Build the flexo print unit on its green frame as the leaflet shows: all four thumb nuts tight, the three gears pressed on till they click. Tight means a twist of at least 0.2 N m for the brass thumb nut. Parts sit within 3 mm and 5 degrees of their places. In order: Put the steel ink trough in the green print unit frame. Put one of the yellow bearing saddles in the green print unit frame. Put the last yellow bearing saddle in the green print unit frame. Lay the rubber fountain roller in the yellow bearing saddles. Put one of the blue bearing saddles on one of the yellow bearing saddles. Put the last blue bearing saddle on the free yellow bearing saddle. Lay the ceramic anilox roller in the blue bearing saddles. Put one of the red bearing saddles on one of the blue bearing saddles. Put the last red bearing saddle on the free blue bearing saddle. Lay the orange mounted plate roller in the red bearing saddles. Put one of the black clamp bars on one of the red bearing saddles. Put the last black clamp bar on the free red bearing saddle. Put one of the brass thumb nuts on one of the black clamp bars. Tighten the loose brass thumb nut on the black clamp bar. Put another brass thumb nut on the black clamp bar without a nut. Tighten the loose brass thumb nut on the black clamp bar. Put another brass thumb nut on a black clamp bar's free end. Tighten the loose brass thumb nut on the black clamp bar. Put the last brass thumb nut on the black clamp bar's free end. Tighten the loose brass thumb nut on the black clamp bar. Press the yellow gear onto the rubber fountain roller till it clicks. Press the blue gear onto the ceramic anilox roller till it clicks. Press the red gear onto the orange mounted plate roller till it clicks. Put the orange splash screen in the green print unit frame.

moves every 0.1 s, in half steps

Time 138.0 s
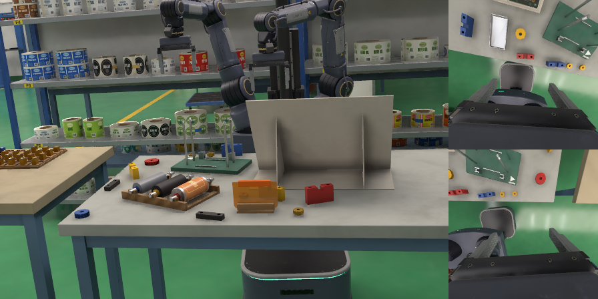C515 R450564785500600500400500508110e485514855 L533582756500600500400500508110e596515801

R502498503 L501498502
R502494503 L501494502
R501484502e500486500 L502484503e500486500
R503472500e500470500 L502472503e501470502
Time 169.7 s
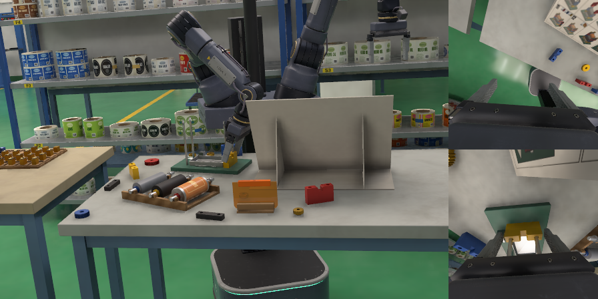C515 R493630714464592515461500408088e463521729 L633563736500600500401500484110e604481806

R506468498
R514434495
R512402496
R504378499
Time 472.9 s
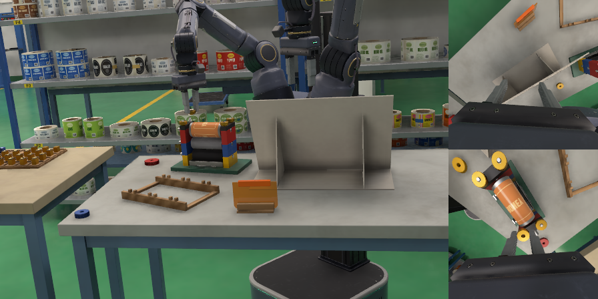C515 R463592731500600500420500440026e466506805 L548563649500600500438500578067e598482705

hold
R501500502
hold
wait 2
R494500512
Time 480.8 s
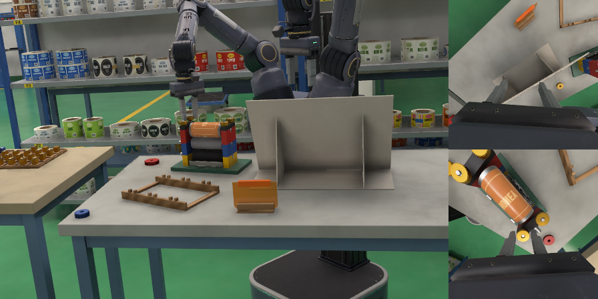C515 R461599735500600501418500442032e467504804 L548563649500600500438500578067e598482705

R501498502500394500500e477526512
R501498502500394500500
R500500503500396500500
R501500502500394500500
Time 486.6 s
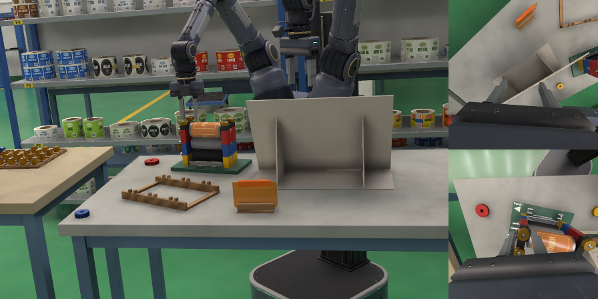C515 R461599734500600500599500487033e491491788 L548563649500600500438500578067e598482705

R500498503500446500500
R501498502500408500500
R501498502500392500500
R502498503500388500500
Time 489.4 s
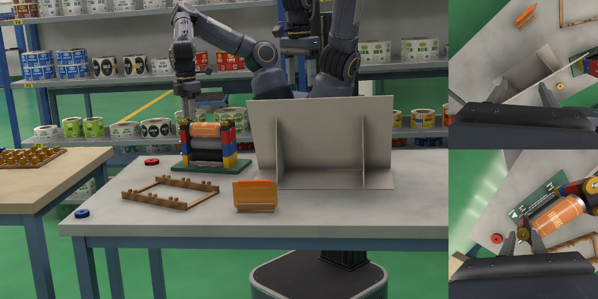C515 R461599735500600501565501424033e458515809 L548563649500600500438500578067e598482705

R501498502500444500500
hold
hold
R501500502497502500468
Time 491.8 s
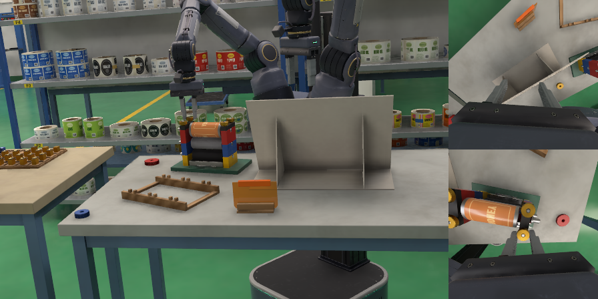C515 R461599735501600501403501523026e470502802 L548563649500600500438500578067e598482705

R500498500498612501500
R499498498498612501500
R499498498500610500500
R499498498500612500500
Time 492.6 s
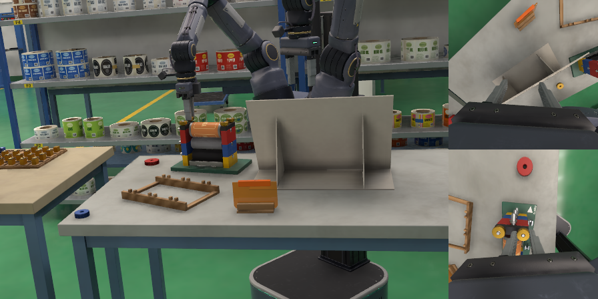C515 R461599735501600500532500595026e480495796 L548563649500600500438500578067e598482705

R498498501501612502500
R498498501501610502500
R498498501498612501500
R498498501498610501500
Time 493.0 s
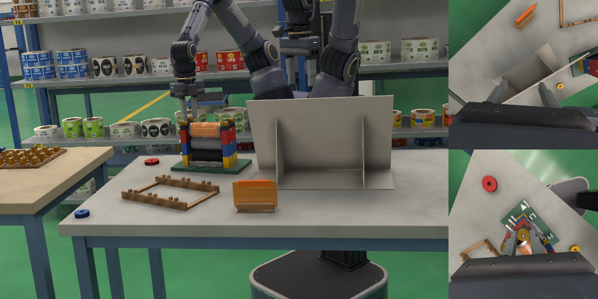C515 R461599735500600500592500540026e486492791 L548563649500600500438500578067e598482705

R498498501501612502500e525494480
R500498503501596502500
R500498503500556500500
hold
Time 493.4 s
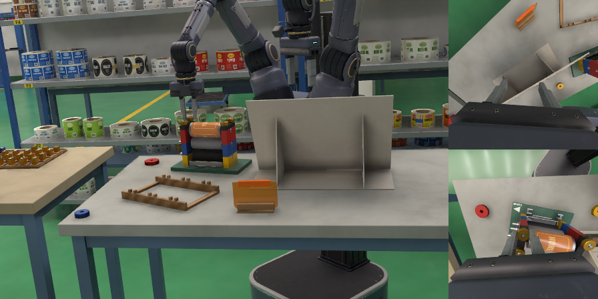C515 R461599735500600500599500486026e491491788 L548563649500600500438500578067e598482705

hold
R500498503498500501515
R500498503498500501507
hold
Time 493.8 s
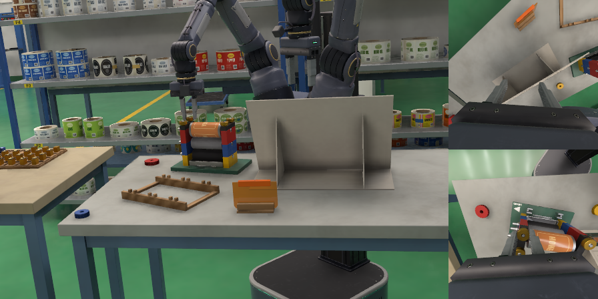C515 R461599735500600499599500486032e491491788 L548563649500600500438500578067e598482705

hold
hold
hold
R501498502500498500500
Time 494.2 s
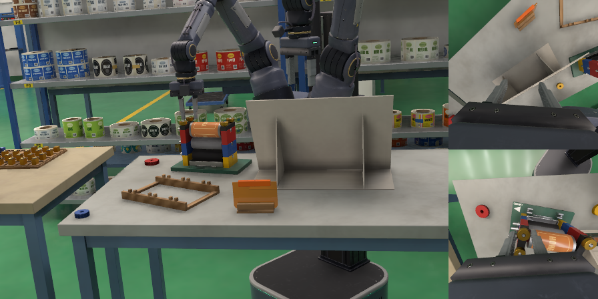C515 R461599735500600499599500486033e491491788 L548563649500600500438500578067e598482705

R501498502500466500500
R501500502500422500500
R501498502500398500500
R501498502500392500500
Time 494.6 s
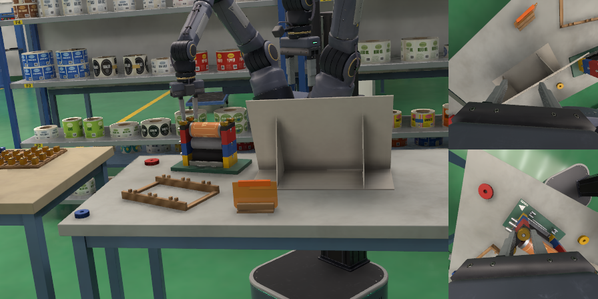C515 R461599734500600500591500542033e488492791 L548563649500600500438500578067e598482705

R501498502500388500500
R502498503500388500500e468514521
R500498503500390500500
R500498503500390500500
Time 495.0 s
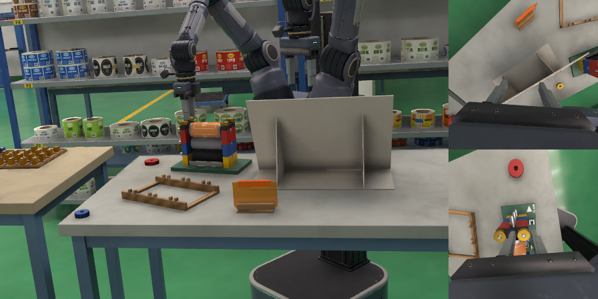C515 R461599735500600500530500595033e482494795 L548563649500600500438500578067e598482705

R501500502500390500500
R501500502500390500500
R502498503500388500500
R501498502500388500500e471520518
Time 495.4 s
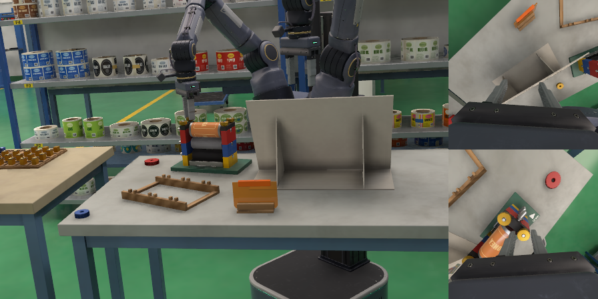C515 R461598735500600500450500587033e477497798 L548563649500600500438500578067e598482705

R501500502500390500500
R500500503500390500500
R501498502500388500500
R502498503500388500500
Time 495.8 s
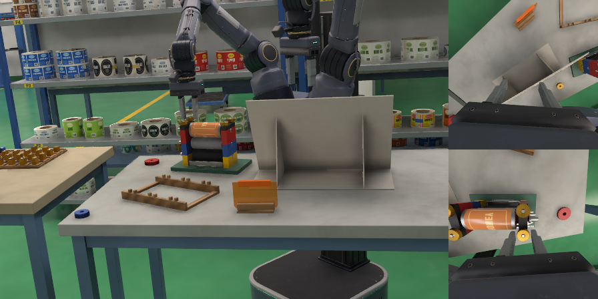C515 R461599735500600500402500522033e471501802 L548563649500600500438500578067e598482705

R501500502500392500500
R501500502500390500500
R501500502500390500500e474526511
R501498502500388500500
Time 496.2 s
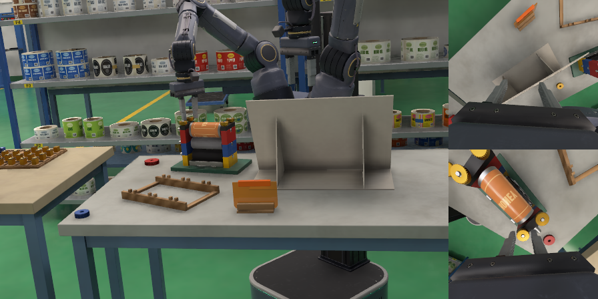C515 R461599735500600500418500443033e467505805 L548563649500600500438500578067e598482705

R500498503500392500500
R501498502500388500500
R501500502500388500500
R501500502500390500500e478528511
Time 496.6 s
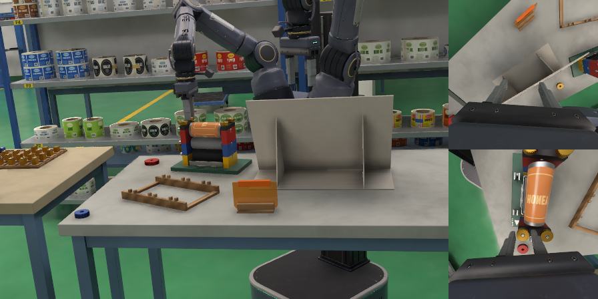C515 R461599735500600501487501401033e463510807 L548563649500600500438500578067e598482705

R501498502500390500500
R501498502500390500500
R501500502500388500500
R501500502500390500500e480528510
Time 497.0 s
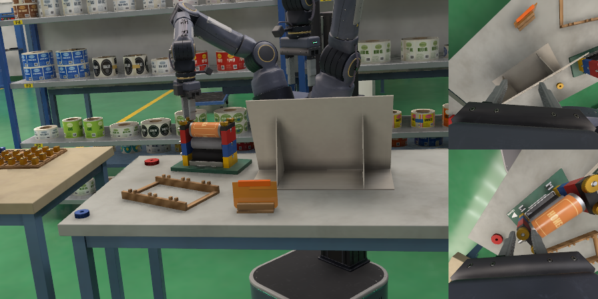C515 R461599735500600501563501422033e459515809 L548563649500600500438500578067e598482705

R502500503500420500500
R501498502499466498500
hold
R501498502500500500468
hold
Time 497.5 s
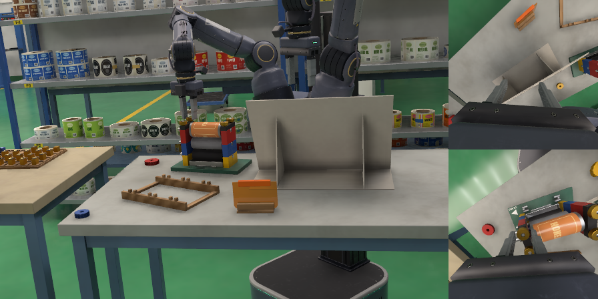C515 R461599735500600500581500441033e457518810 L548563649500600500438500578067e598482705

hold
hold
hold
hold
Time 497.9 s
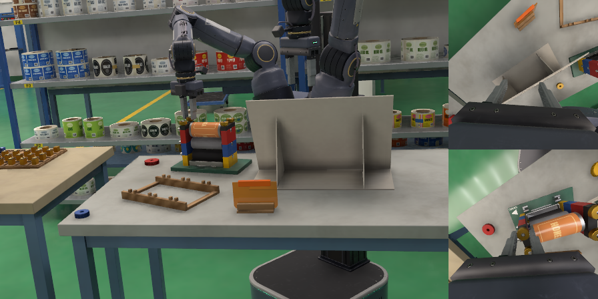C515 R461599735500600500581500441026e457518809 L548563649500600500438500578067e598482705

R501500502498502501500
R501500502498534501500
R501500502500578500500
R501500502500602500500
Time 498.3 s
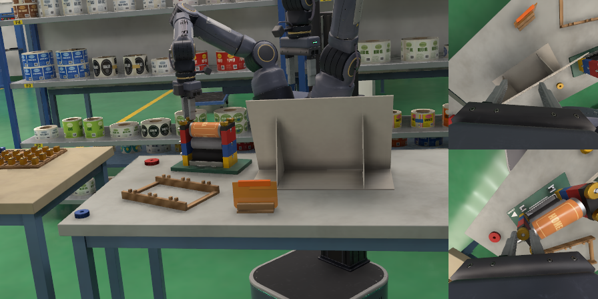C515 R461599735500600500553500415026e458515809 L548563649500600500438500578067e598482705

R501500502500610500500e516480491
R501500502500612500500
R501500502500612500500
R503500500500610500500
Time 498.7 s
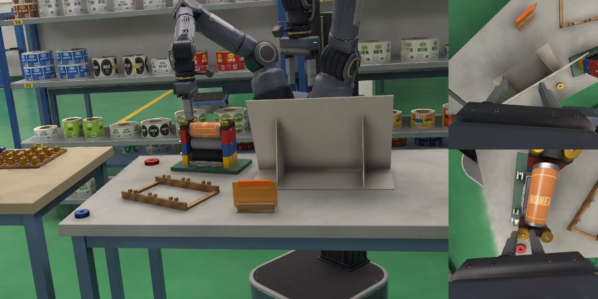C515 R461599735500600500474500403026e462510807 L548563649500600500438500578067e598483705

R503500500500610500500e513482488
R503500500500612500500
R502500499500608500500
R502500499500610500500
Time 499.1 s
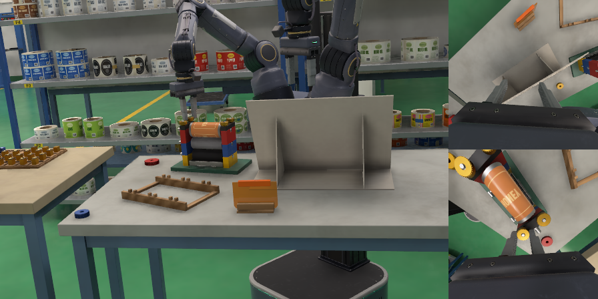C515 R461599735500600501411500454026e466505805 L548563649500600500438500578067e598482705

R502500499500612500500
R502500499500610500500e518486487
R502500499500612500500
R499500498498612501500
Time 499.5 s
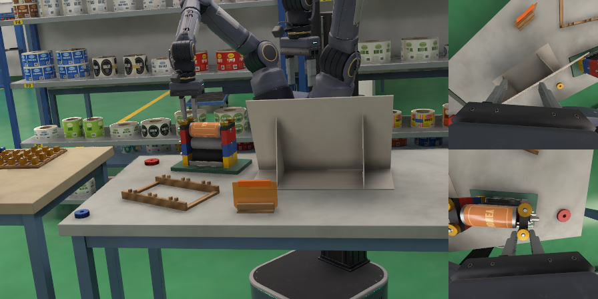C515 R461599735501600501406501534026e471501802 L548563649500600500438500578067e598482705

R499500498498610501500
R499500498498612501500
R499500498498614501500
R499500498498610501500e519488486
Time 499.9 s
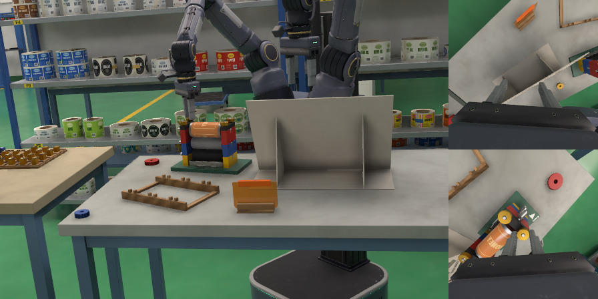C515 R461599735501600500463500593026e476497799 L548563649500600500438500578067e598482705

R497500500500610500500
R498500501500610500500
R498500501500612503500
R498500501500608503500
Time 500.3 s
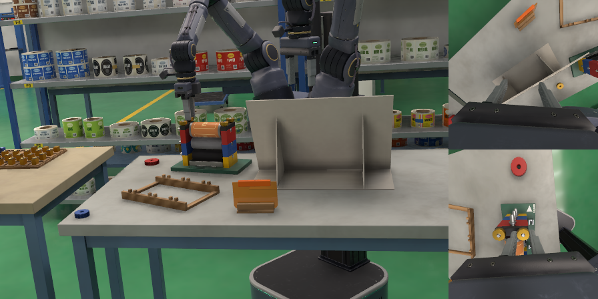C515 R461599735500600500542500591026e481494795 L548563649500600500438500578067e598482705

R498500501501610502500
R498500501500612500500e522492482
R498500501500610500500
R498500501501610502500
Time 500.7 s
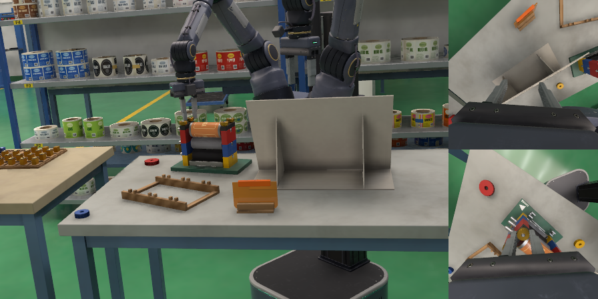C515 R461599735501600500596499530026e486492791 L548563649500600500438500578067e598482705

R500500503501610502500
R500498503500576503500
R500498503500532503500
hold
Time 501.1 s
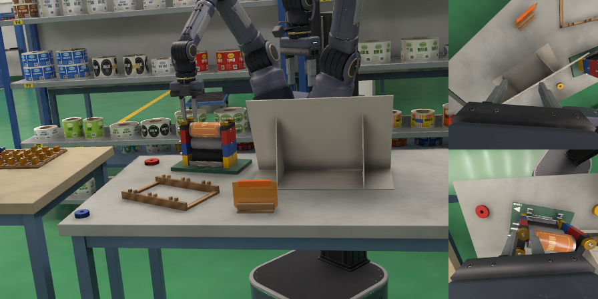C515 R461599735500600500599500485026e491491788 L548563649500600500438500578067e598482705

R500498503500500500500
R500498503500500500500
R500498503500500500514
R500498503500500500507
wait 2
R501500502500498500500
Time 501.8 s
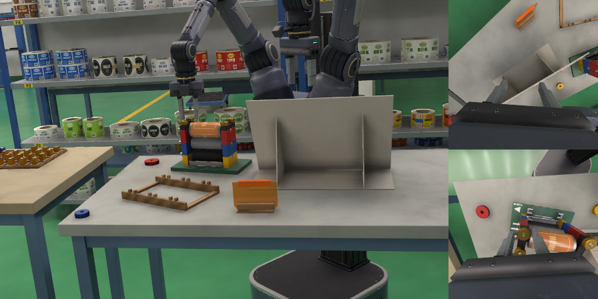C515 R461599735500600500599500485032e491491788 L548563649500600500438500578067e598482705

R501500502500466500500
R501500502500422500500e473506517
R501498502500396500500
R502500503500390500500
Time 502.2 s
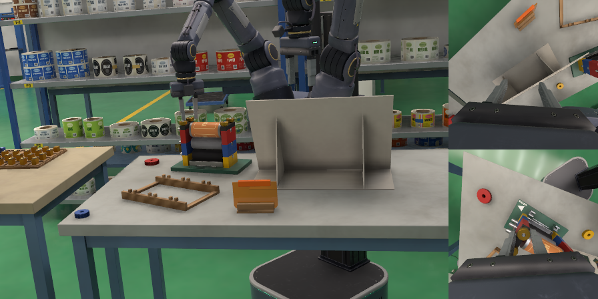C515 R461599734500600500595500532033e487492791 L548563649500600500438500578067e598482705

R502500503500390500500
R500498503500390500500
R500498503499390498500
R501500502499390498500
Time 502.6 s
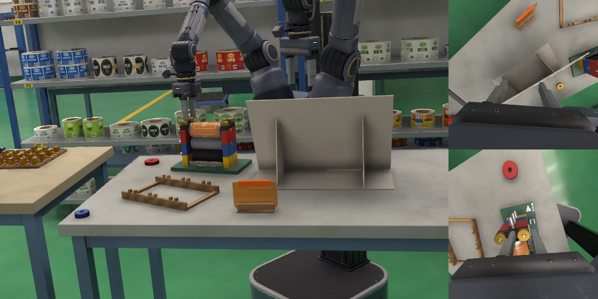C515 R461599735500600500541500591033e482494795 L548563649500600500438500578067e598482705

R501500502500388500500e470518519
R501498502500388500500
R500498503500388500500
R502500503500390500500
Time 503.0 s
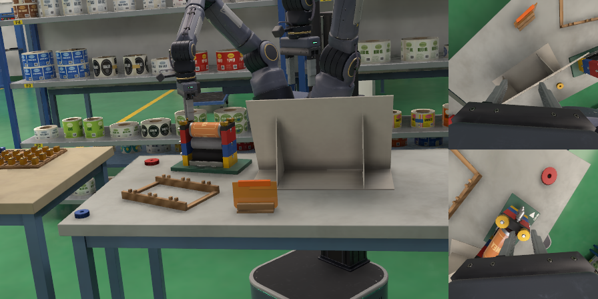C515 R461599735500600500461500592033e476497799 L548563649500600500438500578067e598482705

R501500502500388500500
R501500502500390500500
R501498502500388500500e473522514
R501498502500390500500
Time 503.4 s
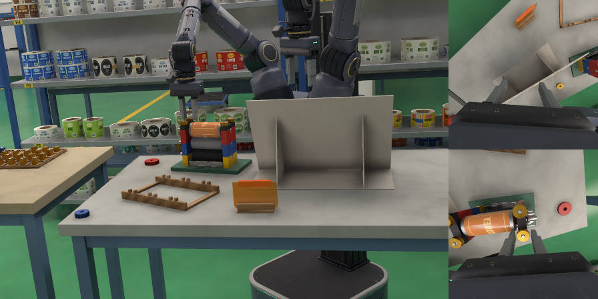C515 R461599735500600500406500533033e471501802 L548563649500600500438500578067e598482705

R500500503500388500500
R501500502500390500500
R501498502500390500500
R501498502500390500500e475526513
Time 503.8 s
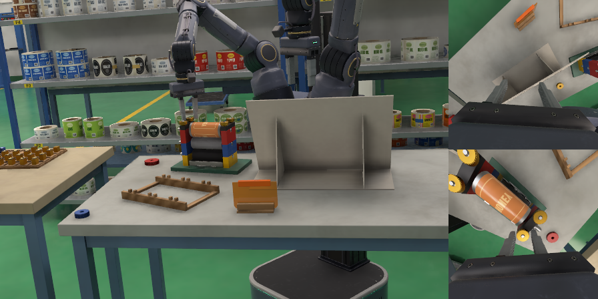C515 R461599735500600501412500453033e467505804 L548563649500600500438500578067e598482705

R501500502500388500500
R500500503500392500500
R502500503500390500500
R502498503500390500500
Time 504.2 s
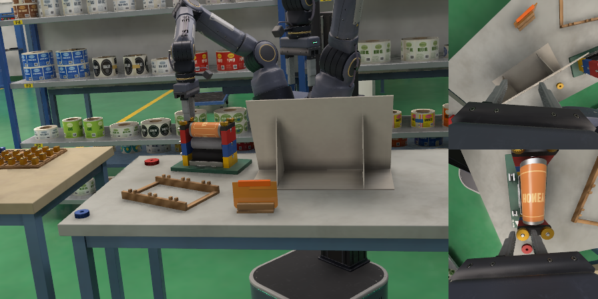C515 R461599735500600501475501403033e462510807 L548563649500600500438500578067e598482705

R501498502500388500500e478528511
R501500502500390500500
R501500502499390498500
R503498500499390498500
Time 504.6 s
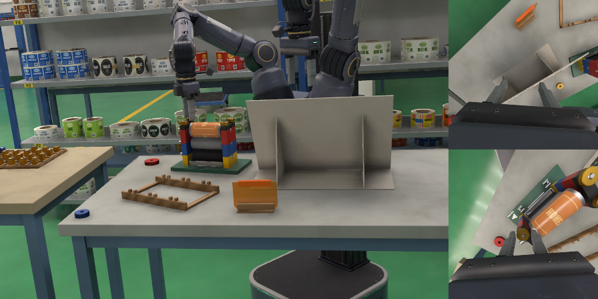C515 R461599735500600500555500417033e458516809 L548563649500600500438500578067e598482705

R501498502498424501500
R501500502498468501500
hold
R501500502500500500468
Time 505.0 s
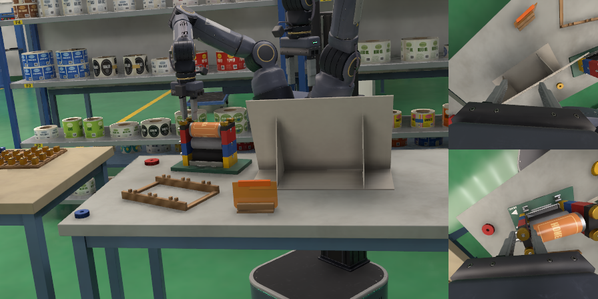C515 R461599735500600500580500441033e457517810 L548563649500600500438500578067e598482705

R501498502
hold
hold
R501498502500502500500
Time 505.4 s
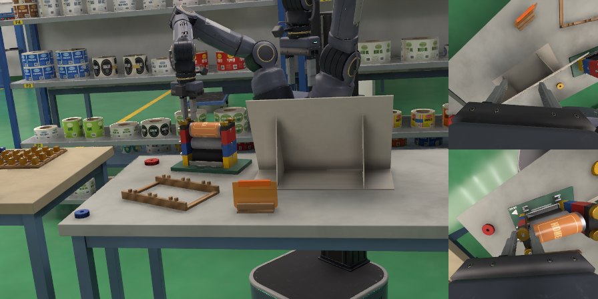C515 R461599735500600500580500440026e457517810 L548563649500600500438500578067e598482705

R501498502500532500500e500500497
R501498502500572500500
R501498502500596500500
R501498502500604500500
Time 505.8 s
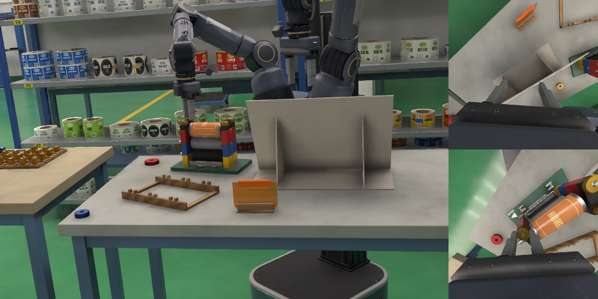C515 R461599735500600500546500411026e459515809 L548563649500600500438500578067e598482705

R501498502500602500500
R501498502500604500500e514482492
R501498502500604500500
R503498500500602500500
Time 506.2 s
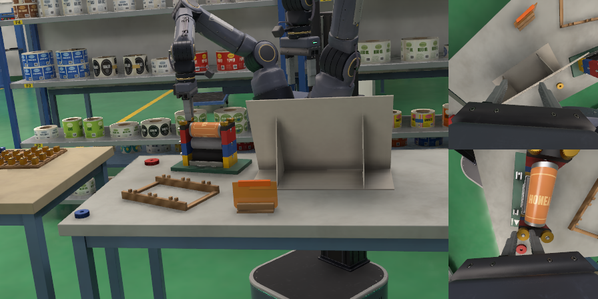C515 R461599735500600500472500404026e462510807 L548563649500600500438500578067e598482705

R503498500500604500500
R503498500500604500500
R502498499500604500500e515486490
R502498499500604500500
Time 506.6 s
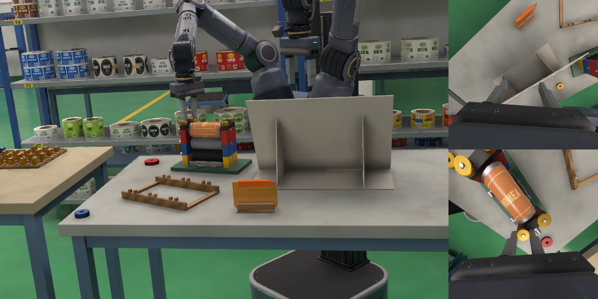C515 R461599735500600500412500452026e466505805 L548563649500600500438500578067e598482705

R502498499500602500500
R502498499500604500500
R500498500500604500500
R500498500498604501500
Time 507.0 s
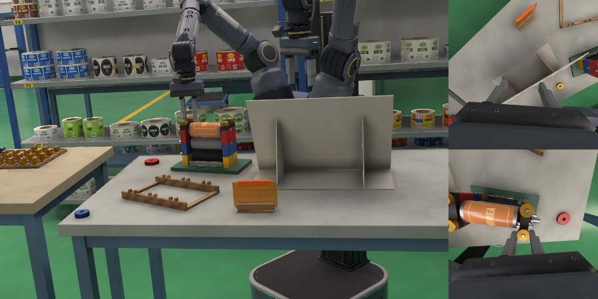C515 R461599735501600501404501527026e471501802 L548563649500600500438500578067e598482705

R500498500498604501500e516486488
R499498498500604500500
R499498498500606500500
R499498498498604501500
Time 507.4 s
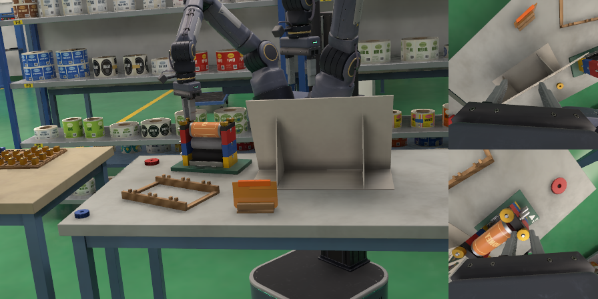C515 R461599735501600500451500587026e475498799 L548563649500600500438500578067e598482705

R500498500500602503500
R498498501500604503500
R498498501498582501500
R498498501500556500500
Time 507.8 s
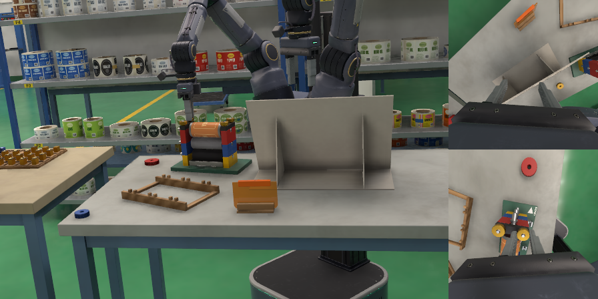C515 R461599735500600500519500598026e480495796 L548563649500600500438500578067e598482705

R498498501500538500500e502500496
R498498501500532500500
R498498501498532501500
R498498501500532503500
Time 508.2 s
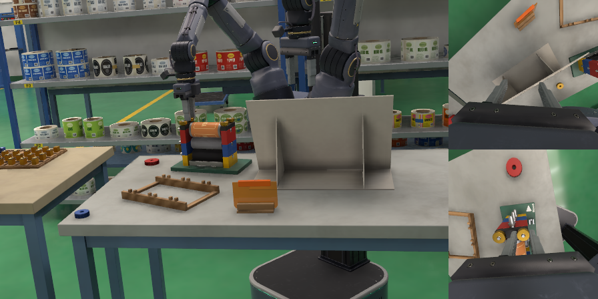C515 R461599735501600500544500590026e481494795 L548563649500600500438500578067e598482705

R500498500501524502500
R500498500500516500500
R500498500498514501500
R501498502500496500500
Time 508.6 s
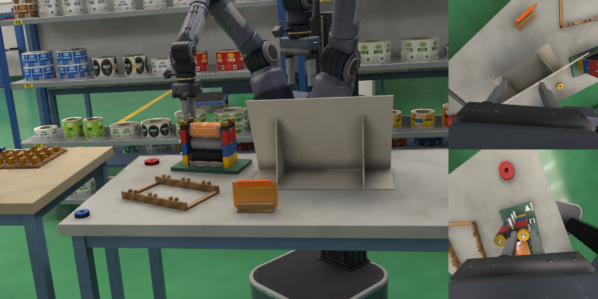C515 R461599735500600500557500582026e482494794 L548563649500600500438500578067e598482705

hold
hold
hold
hold
R500498503500498500515
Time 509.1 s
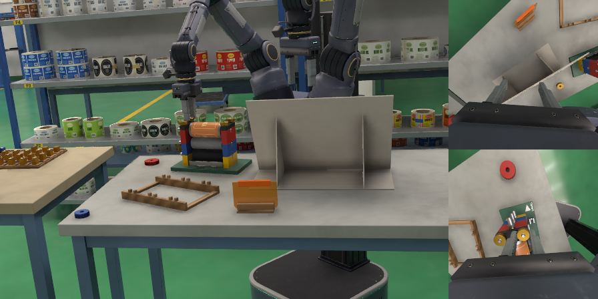C515 R461599735500600500553500585026e482494794 L548563649500600500438500578067e598482705

R500498503500500500510
hold
hold
hold
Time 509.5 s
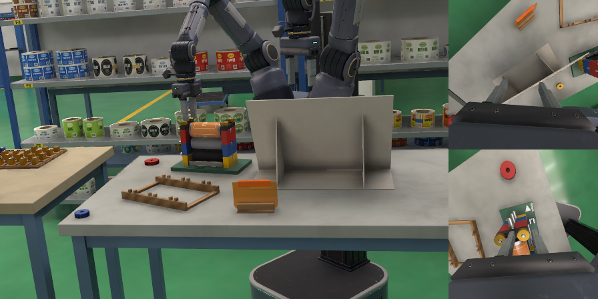C515 R461599735500600500553499585036e482494794 L548563649500600500438500578067e598482705

hold
hold
R501500502
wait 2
R508476501499496498500
R520456498498490497522
R551464488493476490500
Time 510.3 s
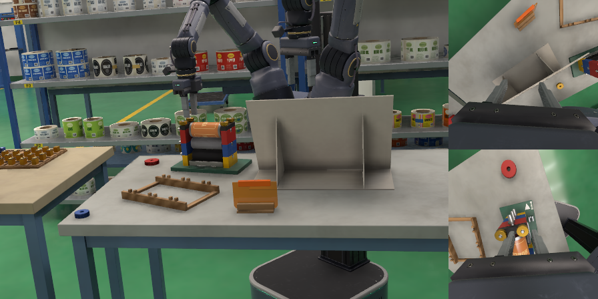C515 R463595734501600500550500586036e483492796 L548563649500600500438500578067e598482705

R579488483492462481500
R600498478491452474500
R612498474492446471500
R617498475493442470500
